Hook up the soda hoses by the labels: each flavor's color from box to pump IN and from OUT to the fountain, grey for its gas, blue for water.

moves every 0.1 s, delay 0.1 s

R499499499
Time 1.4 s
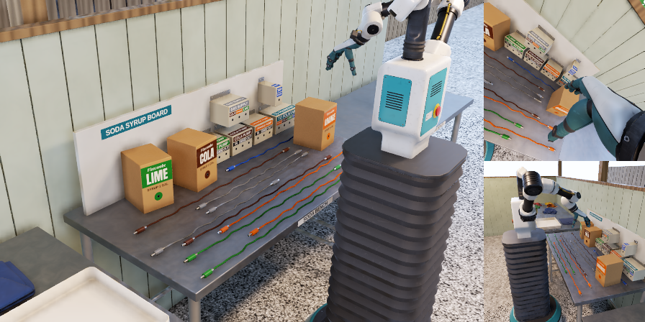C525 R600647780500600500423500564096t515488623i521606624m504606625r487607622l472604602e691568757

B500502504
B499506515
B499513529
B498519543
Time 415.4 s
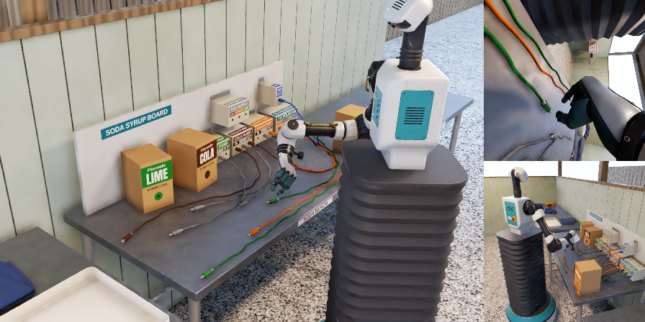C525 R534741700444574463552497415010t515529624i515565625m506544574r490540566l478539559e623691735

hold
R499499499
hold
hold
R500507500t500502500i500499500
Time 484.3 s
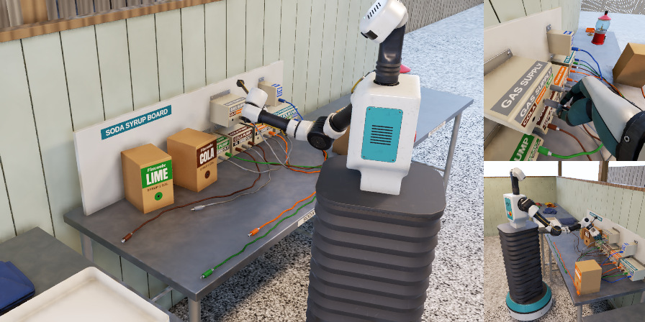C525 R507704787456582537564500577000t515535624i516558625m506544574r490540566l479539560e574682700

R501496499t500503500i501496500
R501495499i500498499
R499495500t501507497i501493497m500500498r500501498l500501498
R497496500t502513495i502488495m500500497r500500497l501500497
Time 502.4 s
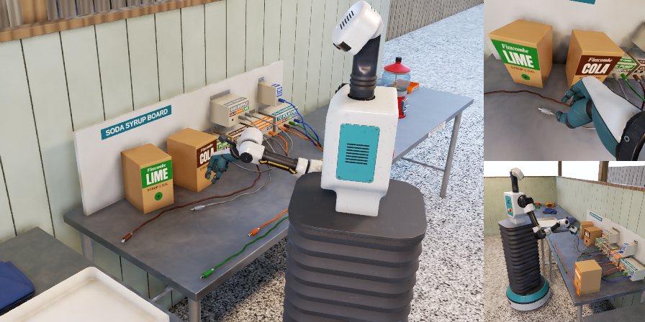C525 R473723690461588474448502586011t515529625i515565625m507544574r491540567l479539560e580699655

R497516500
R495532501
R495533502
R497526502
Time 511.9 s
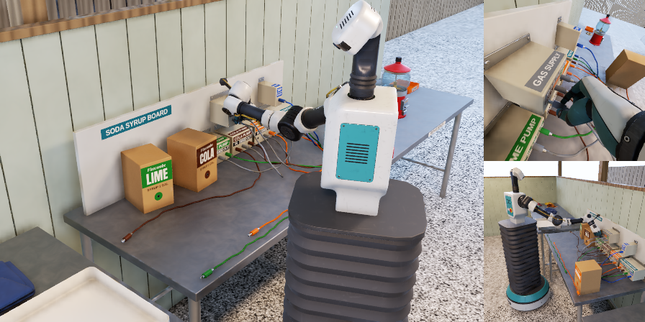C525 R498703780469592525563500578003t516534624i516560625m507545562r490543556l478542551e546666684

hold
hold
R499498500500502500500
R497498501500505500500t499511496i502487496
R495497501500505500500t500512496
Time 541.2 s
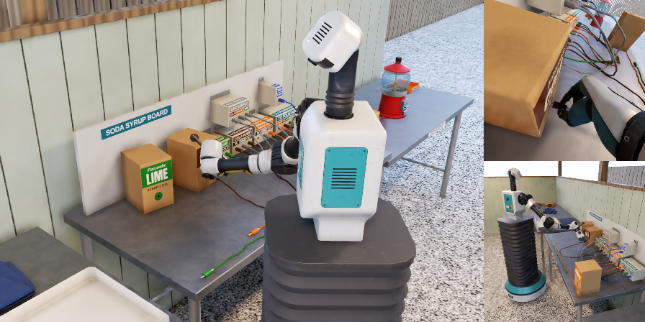C525 R473740725470592525564500577002t514535624i516559625m506545563r490543555l478542551e536681647

hold
R500498499
hold
Rt508523491i504478491
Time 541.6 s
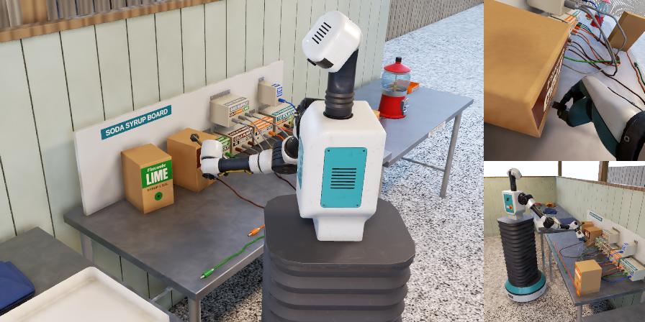C525 R473740725469592525564500577002t514535624i516559625m506545563r490543555l478542551e537681647

hold
R500498499
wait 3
Rt506517494i502484494
Rt502505499i501495499
Rt500499500i500501500
Rt500497500i500503500
Rt501497500i500504500
hold
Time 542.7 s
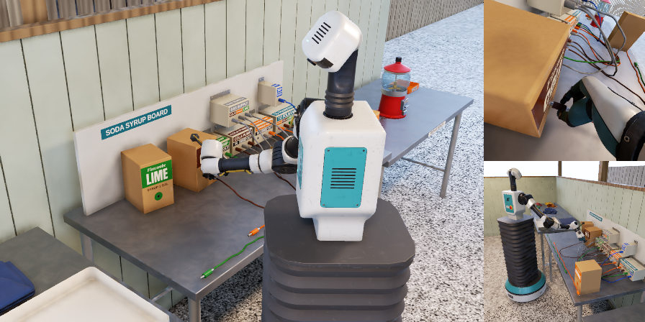C525 R473739726469592525564500577006t514532624i516561625m506545563r490543555l478542551e537681647

Ri500501500
Rt500499500i499500500m500500502r500499502l500499501
R502498498501499501500i499500500m500498507r500498506l501498506
R506500496504498505500t500499500m500499504r500498504l500499504
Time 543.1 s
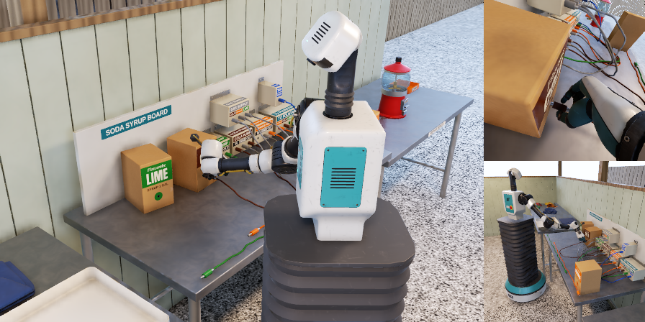C525 R473740725469592525564500577009t515531624i516564626m506545564r490543556l478541551e538681647

R510501494507496509500m500499506r500497504l500499503
R512501493508495511500m500501504r500498504l500500502
R511499493508495510500
R506499494504497506500m500500502
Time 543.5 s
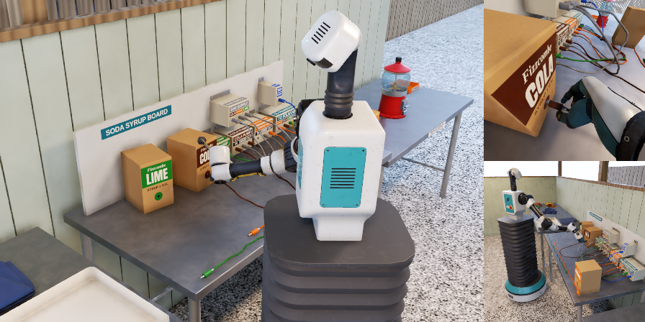C525 R476740724457584532559500581009t515530624i515564626m506544571r490539563l478540556e552680650

Rm500500502r500500502l501500502
hold
Rm500500502r500501502
Rl500500501
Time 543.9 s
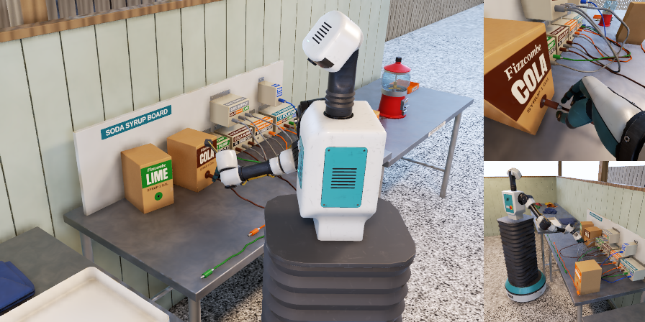C525 R477740723453582533558500582009t515530624i515564626m506544573r490539565l479540558e554679650

Rt500501500i500498500
Rt500504500i500494500
hold
Rt500504500i500494500
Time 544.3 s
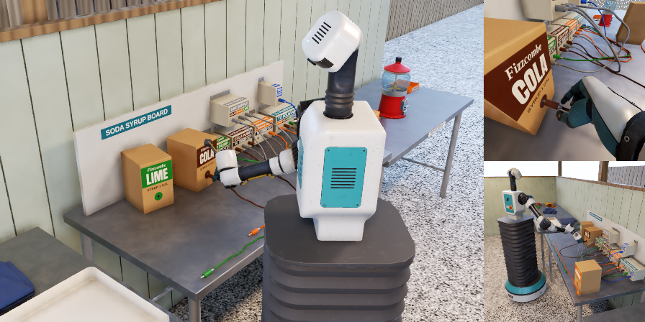C525 R477740723453582533558500582004t515533624i516559626m506544574r490540566l478540559e554679650

Rt500504500i501494500
R500498499t500504500i501494500
Rt501500500i501495499
Rt501505498i501493497m500500499r500500499
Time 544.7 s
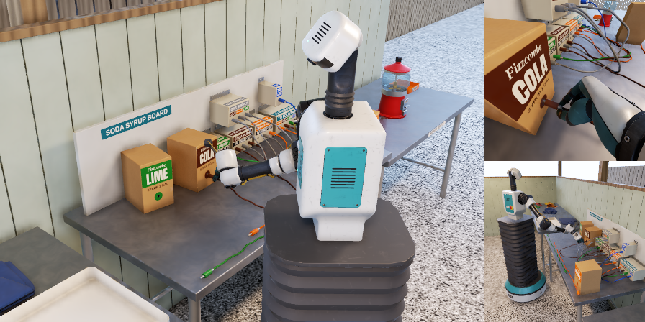C525 R477740723453582533558500582000t515534625i516555627m506544574r490540566l478540559e554679650

Rt501514496i502485495m500500497r500500497l501500498
Rt502518495i503483494
Rm500500497r500500497l501500497
Rm500500497r500500497
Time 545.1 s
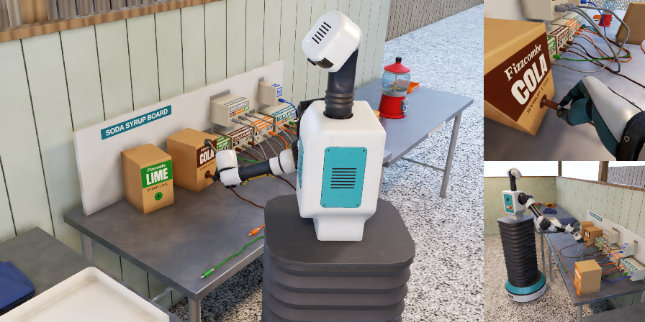C525 R477740723453582533558500582000t515535625i518554626m506544571r490540563l479540557e554679650

Rt501517494i502483493m500500497l500500498
Rm500500497r500500497l500500498
Rm500500497l500501498
hold
R498496499m500500497r500501497l500501498
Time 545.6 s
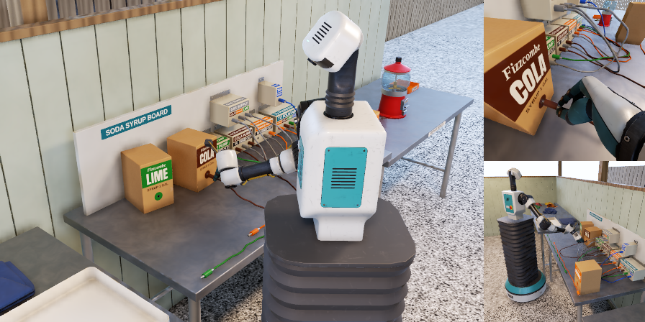C525 R478740723453582533558500581000t516535625i520554626m506544567r490540560l479540554e554679650

R498495499
R496495500
R495496500m500501498r500501499l500501498
R493496500
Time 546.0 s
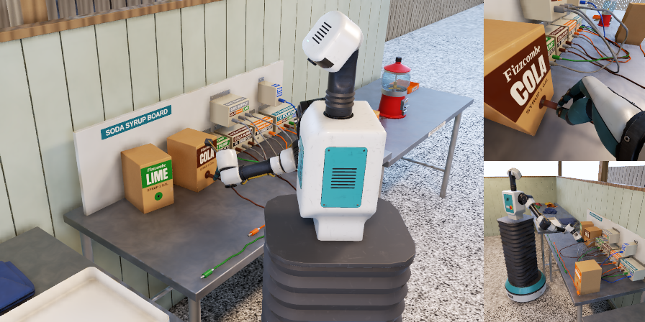C525 R478740723454582533558500581000t516535625i520554626m506544564r490541557l478541552e554679651

R492497501
R492497501r499501499
R492497501
hold
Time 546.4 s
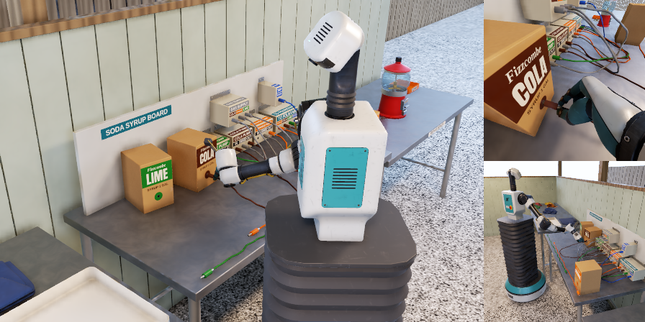C525 R477739723454582533559500581000t515536625i520554626m506545563r490542556l478542551e553679650

hold
R491497501
R490498501
R488497502
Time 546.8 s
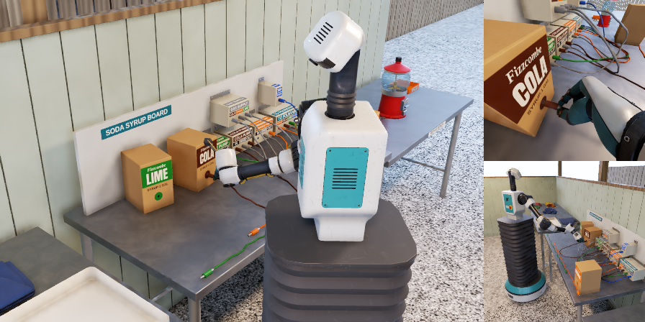C525 R477740723454583533559500581000t515536625i520554626m506545563r490542556l478542551e552680650

R486496502
R484495502
R483495503
Rt502510497i498489496m500500501r500501500l500500501
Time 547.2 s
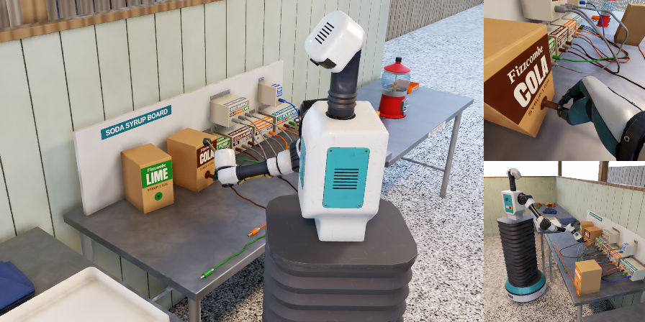C525 R477740724455583533559500581000t514536624i520554626m506545563r490542556l478542551e551681649

Rt502509498m500499503r500500502l501499502
R488496501
hold
R489496502m500500502r500499502l500499502
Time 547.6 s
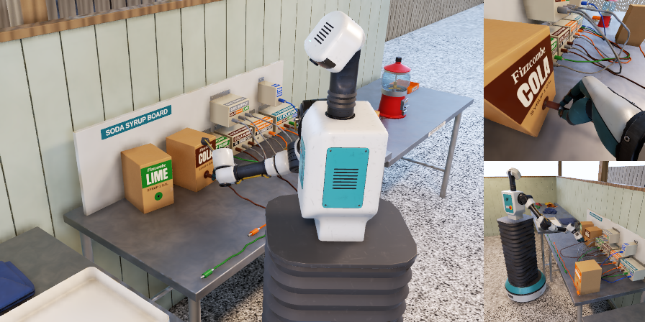C525 R475739724455583533559500581000t511536624i516555627m506544565r490542558l479541552e549681649

R485496505
R481496508
R481497507
R481497507
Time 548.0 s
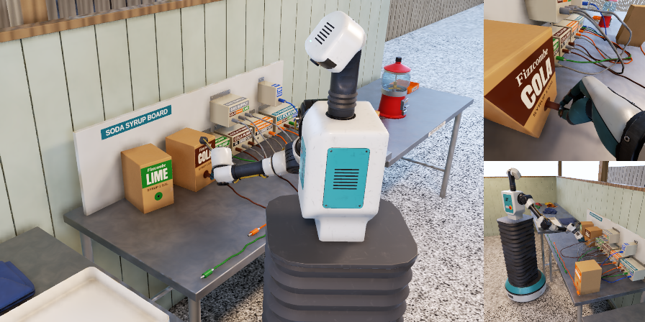C525 R473739725455583533559500581000t511536625i516555627m506544567r490541560l478540554e546682648

hold
R486497504
R487497503
R491497501
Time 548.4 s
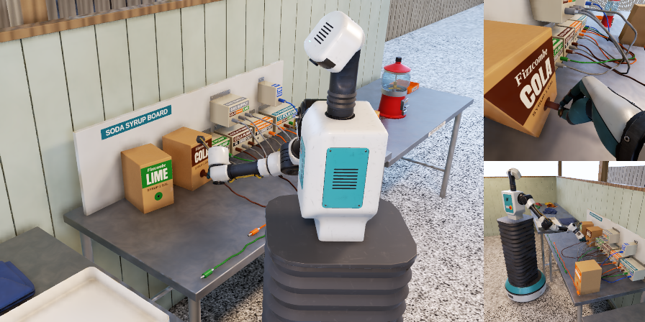C525 R470739727454583533558500581000t512536625i516555626m506544567r490541560l478540554e543682647

hold
hold
R494497500t504511497i502487496
Rt504512496i503486495r500501499
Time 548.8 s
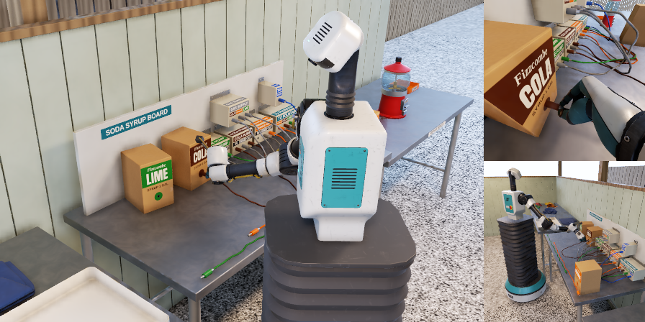C525 R469739727454582533558500581000t512536625i516555626m506544567r490541560l478540554e542682647

R495497500t504513496m500500499l501501499
R498498500t504508497i502491497m500500501r500500501l501500501
R501498499t503500499i499502499m500499505r500500503l501499504
Rt502494499i498510499m500499507r500498506l500499504
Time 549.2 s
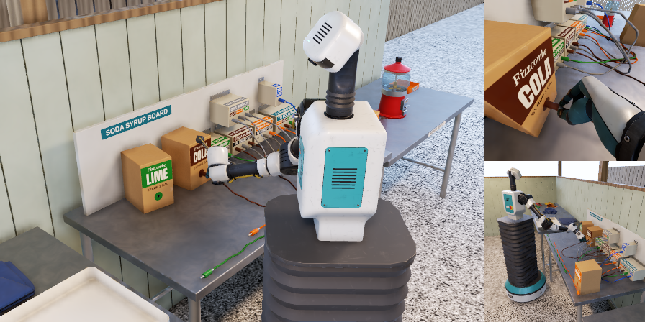C525 R470739727453582533558500581000t513534625i517555626m506544568r490542561l479540555e543682647

R500497499t502494500i498511499m500500506l500500503
R502493498t501494500i498510499m500500502l500500502
R505489496t500497500i499504500m500500501r500500502
R508483494t500499500
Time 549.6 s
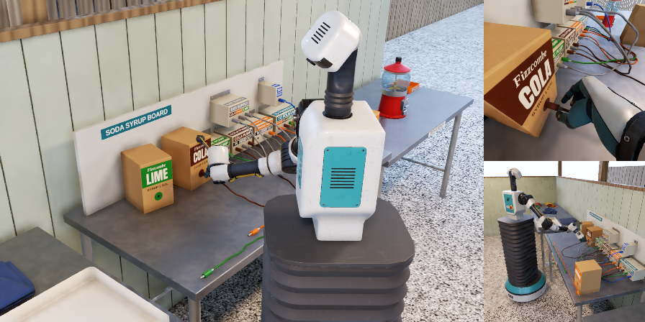C525 R470737727453582533558500582011t515528624i515565625m506543574r490540565l478539559e546680649

R508482490500499500500l501500501
R498489482499492498500t500501500
R486498474498485496500
R480502470498482496500
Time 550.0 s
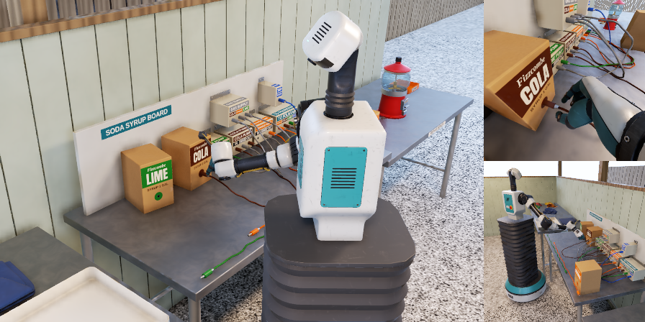C525 R470733720452584527549500587011t515529624i515565625m506543574r490540566l479539559e553677653

R480502469498481496500
R483501470499481496500
R484500470499482497500
R485500469499482497500
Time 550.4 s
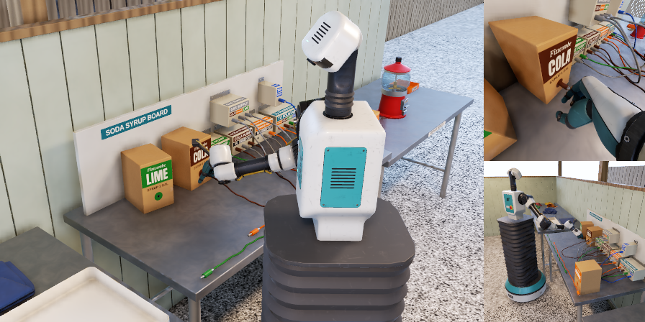C525 R462734707452587512523500597010t515529624i515565625m506543574r490540566l479539559e555678651

R486500468500481497500
R487500467500481497500
R489499469500483498500
R492499474500486498500
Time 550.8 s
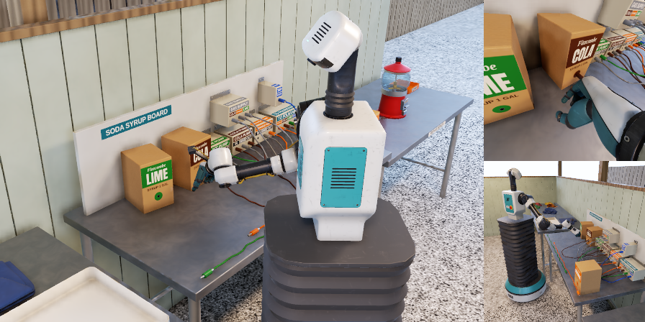C525 R456735693454589499497499600010t515529624i515565625m506543574r490540566l479539559e558679650

R494499479501488498500
R494499481501489499500
R495499481500490499500
R494498476501487499500
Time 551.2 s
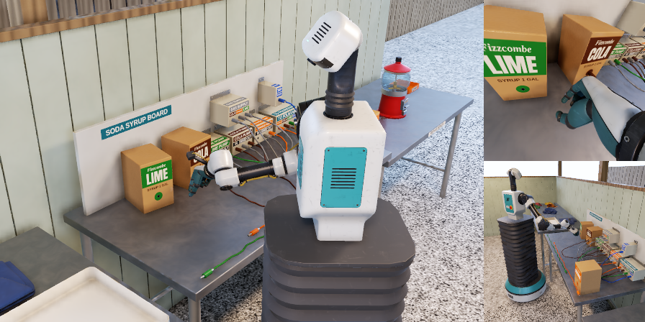C525 R454735684456590493480499598010t515529624i515565625m506543574r490540566l479539559e559680649

R494498472502484498500
R494497468502483499500
R495496467502482499500
R495496467503481499500
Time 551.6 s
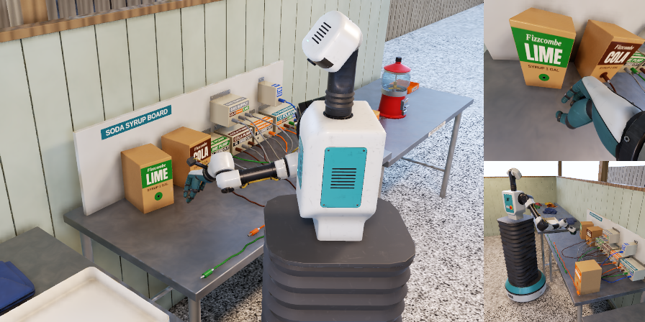C525 R452735673460591486460497592010t515529624i515565625m506543574r490540566l479539559e561681648

R496497467504481499500
R497497468504482500500
R498496471504484500500
R499497482502490500500
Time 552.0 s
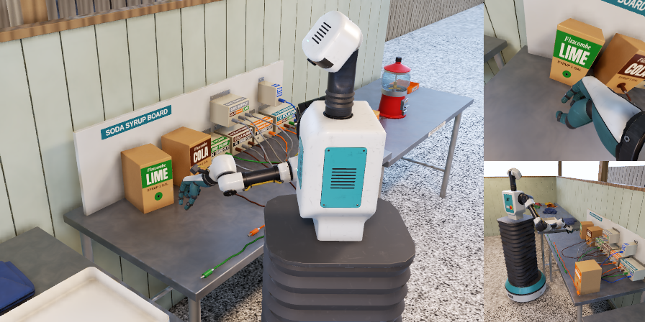C525 R451734658466592481435491575010t515529624i515565625m506543574r490540566l479539559e564684644

hold
R500499499500499500500
hold
R499498497500499500500
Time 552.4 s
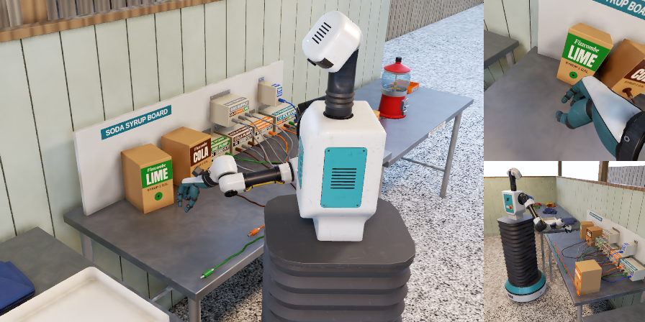C525 R451734657467592481432491573010t515529624i515565625m506543574r490540566l479539559e564683644

R499497486502492501500
R499496475504486501500
R501496471506483501500
R501496472506482501500
